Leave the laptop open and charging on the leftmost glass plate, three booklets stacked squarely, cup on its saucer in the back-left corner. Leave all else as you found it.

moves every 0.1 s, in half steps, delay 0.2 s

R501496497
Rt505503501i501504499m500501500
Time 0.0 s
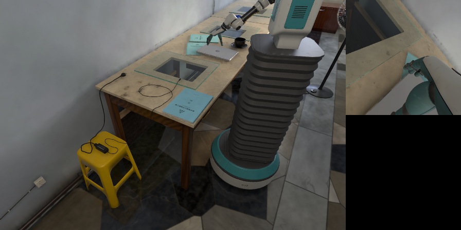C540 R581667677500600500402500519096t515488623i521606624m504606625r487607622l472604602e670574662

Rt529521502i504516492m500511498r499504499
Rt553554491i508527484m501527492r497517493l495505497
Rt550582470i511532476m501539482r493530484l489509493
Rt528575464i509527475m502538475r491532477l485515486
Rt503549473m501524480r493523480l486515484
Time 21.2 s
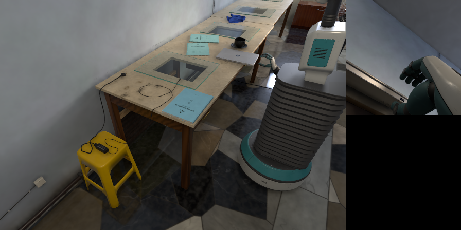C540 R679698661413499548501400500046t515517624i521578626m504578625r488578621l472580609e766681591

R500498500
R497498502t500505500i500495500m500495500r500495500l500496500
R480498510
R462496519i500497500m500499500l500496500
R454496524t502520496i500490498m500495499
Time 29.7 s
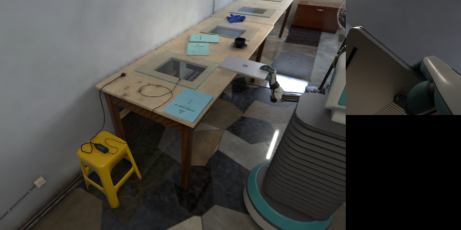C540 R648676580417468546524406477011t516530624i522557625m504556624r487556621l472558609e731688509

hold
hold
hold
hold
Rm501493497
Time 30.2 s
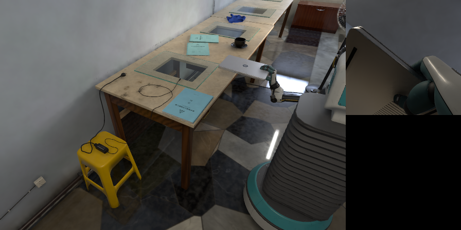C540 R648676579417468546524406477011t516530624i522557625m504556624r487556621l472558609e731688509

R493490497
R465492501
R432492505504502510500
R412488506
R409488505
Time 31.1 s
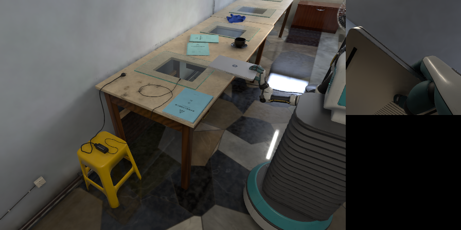C540 R627677581418468547524406477011t516530624i522557625m504556625r487556621l472558609e710691510

R434500504503500508500
R454512503502502506500
R477526501500500504500
R488532500500500504500
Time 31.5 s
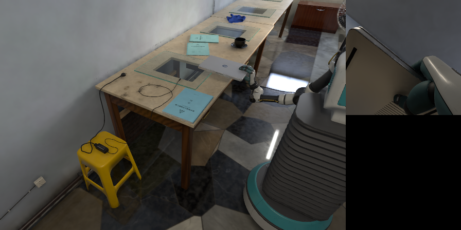C540 R611679583418468548523405477011t516530624i522557625m504556625r487556621l472558609e692688512

R496536500499500503500
R496534500499500503500r501494498l502496499
R498526497497498502500
R500512493494498502500
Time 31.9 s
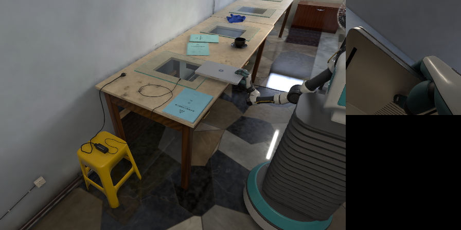C540 R607690584417474549519404480011t516530624i522557625m504556625r488555621l472558609e682683516

R503504493490498499500
R503506493488498496500
R504508495487498494500
R504512495487498494500
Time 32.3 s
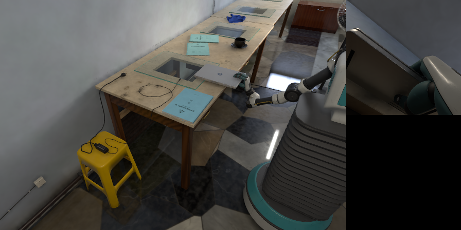C540 R606695584416480550515402486011t515530624i522556625m504557625r488556622l473558609e683684515

R504508495491498496500t504551470i497478489r501492497l501496499
hold
hold
R502500496
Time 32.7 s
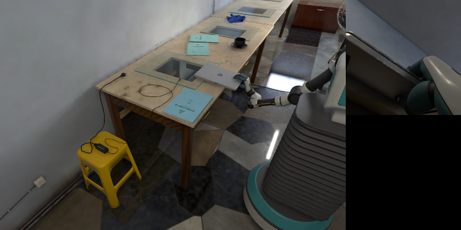C540 R606697584415486550512401493011t514530624i522555624m504556625r488556622l473557609e686686513

hold
hold
R501500497494500490500t501529489i498489496m500496499r501496498l500498499
Rt500499500i500499500m500499500r500499500l500499500
Rt500497500i500502500m500502500r500502500l500502500
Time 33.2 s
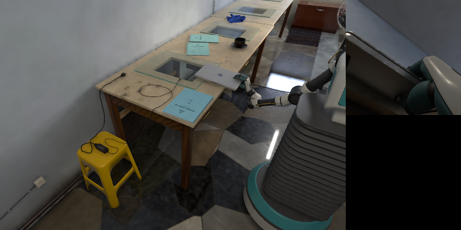C540 R606697584415488551510401494011t514531624i522556625m504557625r488557622l473558609e687686512

Rt500496499i501503499m500504499r500504500l500504500
Rt500492499i500510499m500510499r500512499l500510500
Rt500488500i500519500m500516500r500519499l500518500
Rt501491501i499519500m500515501l500513500
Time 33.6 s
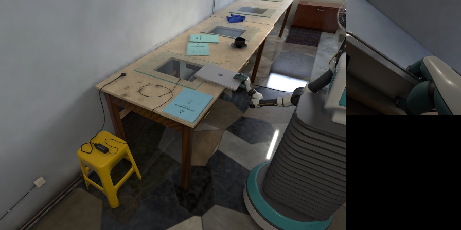C540 R606698584414491551508400495018t514527624i522560625m504561625r488561622l473561609e689687511

Rt501496501i499509501m500508501r500508500l500510499
Ri499500500r500501500
Rt500501500
R515496490501500497500r500499500
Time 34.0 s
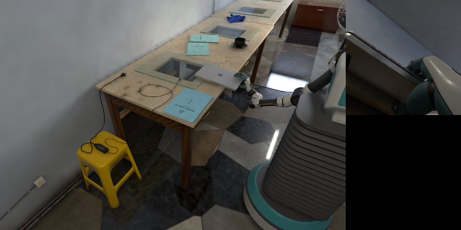C540 R606698584414491551508400496044t515517625i521577625m504576625r488577621l473577609e689687511

R541496474500500496500
R563494461496500493500
R571492455496500493500
R569492456496500493500
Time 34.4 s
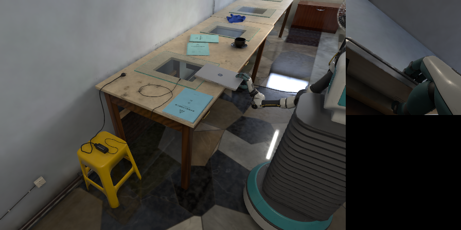C540 R613698580414495551505400497043t515518624i521576625m504576625r488576621l473578609e700691506

R568494457496500493500
R551492465
R526494481
hold
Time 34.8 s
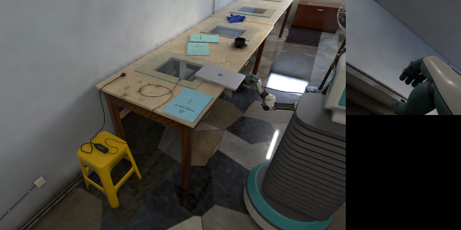C540 R625698573414500551500400500043t515518624i521576625m504576625r488576621l473578609e715693499

hold
hold
hold
hold
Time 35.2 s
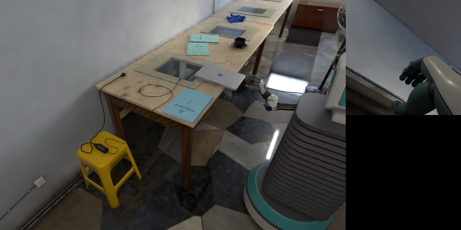C540 R627697572414500551500400500043t515518624i521576625m504576625r488576621l473578609e719693497

R499498498
R500500500
R500500500
hold
R499498498
hold
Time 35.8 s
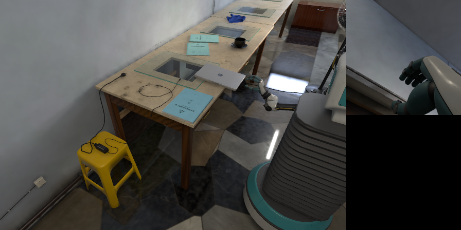C540 R627698572414500551501400500043t515518624i521576625m504576625r488576621l473578609e718693497

hold
Rt509505501i500508501m500502501
Rt537523495i501524499m500517503r499509501l499502500
Rt552544480i503548487m500540500r498527500l495514498
Rt543561463i505553476m500559488r496548492l491530490
Rt507565455i504539477m500558475r496556477l490535483
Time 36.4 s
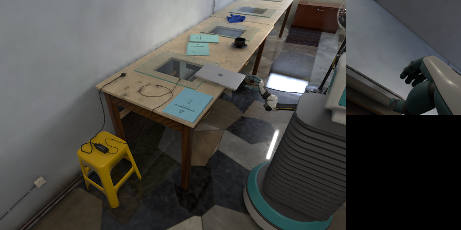C540 R627698572414500551500400500044t528524625i521585626m504580627r488578622l473578609e718693497

Rt487546467i503521484r497540477l492529480
Rt486524481i501510491
Rt495507494m501506494r499507493l498508492
R499496498499500498500t497503498
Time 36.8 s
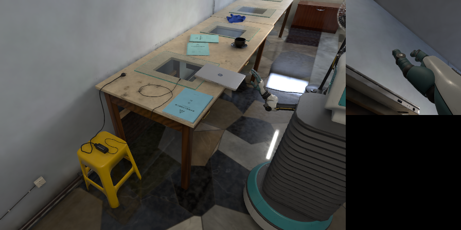C540 R627698572414500551501400500032t564596580i526639602m504648608r483638604l462615593e718693497

R489494502494498490500
R479492508488498481500t497500502
R475492509484498475500t499500501l500500499
R476492508482498471500
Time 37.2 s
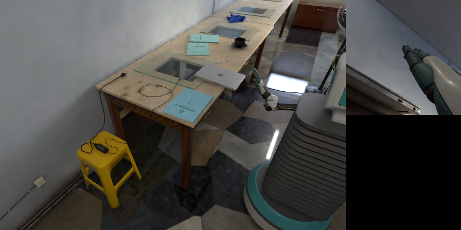C540 R625698572414505550496400503029t556604574i527643597m505653602r482645597l460623585e720693497

R481492503484496470500l500500499
R482490502484496470500
R487492499485498469500t501500500
R489492497485498469500l500500501
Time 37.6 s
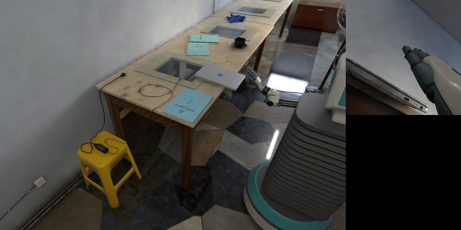C540 R621698574416527547477404514030t556604575i527644597m505653602r482645597l460623585e724692497

R493492493485498469500
R496492490485500469500
R501492487484500467500t499501500
R505492485484502467500
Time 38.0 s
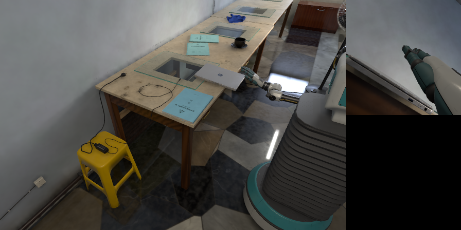C540 R619698574422547542459412522030t557603575i527644597m505653602r482645597l460623585e726692498

R508492483484502467500
R514494482484502467500t496501500
R520496476483502468500t495502500
R527500471481504470500t501500500
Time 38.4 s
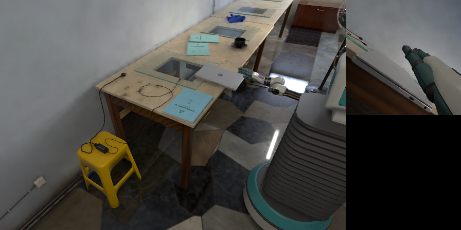C540 R620698571436567537441426532030t557603574i527644597m505653602r482645597l460623586e728691498

R534502467481504470500t501500500
R539502464480504468500t501500500
R543502459479502466500
R546504457479504466500
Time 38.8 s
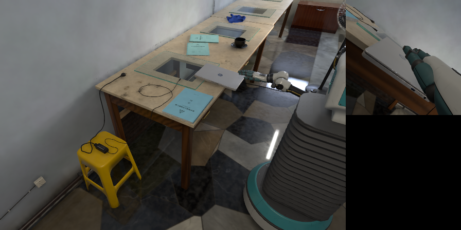C540 R627699565455585527426447542030t556604575i527644597m505653602r482645597l460623586e730691498

R549508457479504466500t501500500
R550510459480504468500
R536524470485502476500
R515542486491500486500t497501500
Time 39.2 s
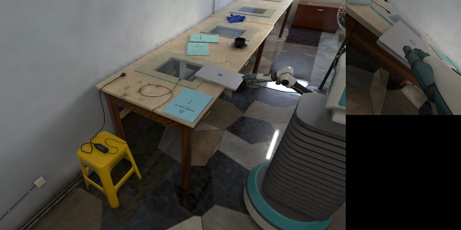C540 R636700557474595516419469550029t555604574i527644597m505653602r482645597l460623586e730691496

R501538497
hold
R499500498t502499500
Rt502499500
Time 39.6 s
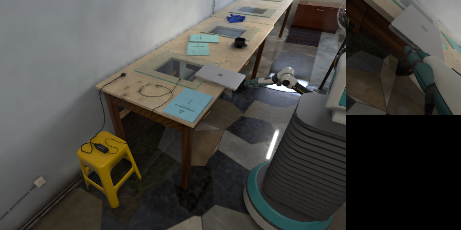C540 R641708553485598509416482552029t554605575i527644597m505653602r482645597l460623586e730691494

hold
R494496502
R482496509
R470496516
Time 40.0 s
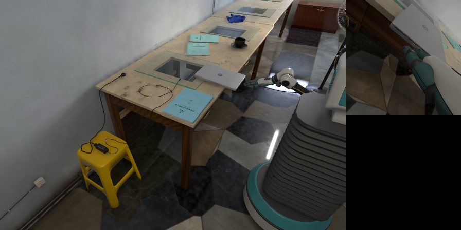C540 R641708553485598509416482552030t555604574i527644597m505653602r482645597l460623586e730691494

R462496522
R455494526
R448492530m500503497
R440494536m499508492
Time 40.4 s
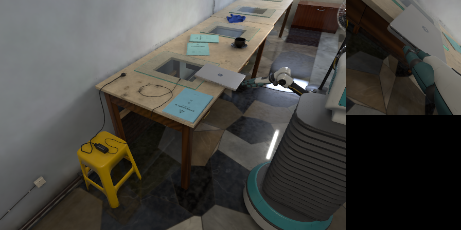C540 R636707556485598509416482552028t555604574i527644597m505650605r482645597l460623586e724692496

R436494538m499512488
R435490539m499514485r500500499
R438486537m500515484r501500500
R438482537m500515482r501499501
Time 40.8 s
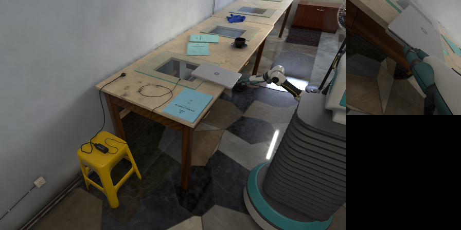C540 R626706563484598510417482553025t555604574i527644597m504643613r482646596l460623586e709693501

R440480536m500516481r501497503
R438480537m500516481
R434488537m500514485r501496505
R431490541m499515483r501495506
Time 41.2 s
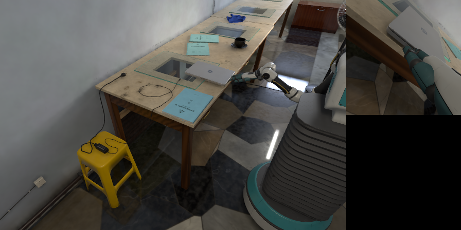C540 R616704569485598510417482552025t555604574i527644597m504645610r482648594l460623586e700691505

R430492542m500516482r501495507
R430492542m500518479r500495505
R428494543m500519478r500495506
R428492543m500519476
